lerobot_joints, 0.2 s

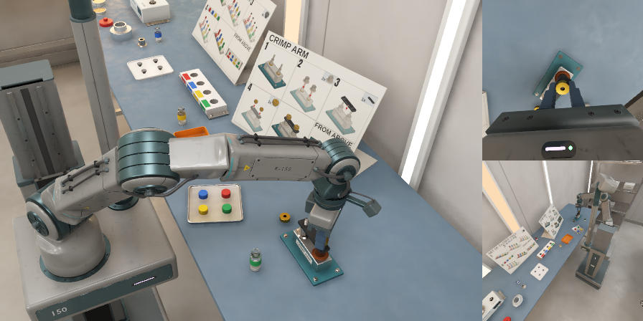R joints -29 44 52 80 -35 73 -135, 350 503 95, 0 0 -100, 62 -78 0, 24. Torso joints 446. Base. Camera 915 41 929, -69 32 -65, 42 91 0
{"j1.pos": -29.4, "j2.pos": 44.0, "j3.pos": 51.7, "j4.pos": 79.8, "j5.pos": -34.7, "j6.pos": 73.0, "j7.pos": -135.2, "grip.pos": 22, "t1.pos": 445.9, "forward.pos": 0.0, "left.pos": 0.0, "turn_left.pos": 0.0}

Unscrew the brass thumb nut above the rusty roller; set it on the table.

{"j1.pos": -26.6, "j2.pos": 46.4, "j3.pos": 57.9, "j4.pos": 79.6, "j5.pos": -38.9, "j6.pos": 75.4, "j7.pos": -161.1, "grip.pos": 0, "t1.pos": 446.2, "forward.pos": 0.0, "left.pos": 0.0, "turn_left.pos": 0.0}
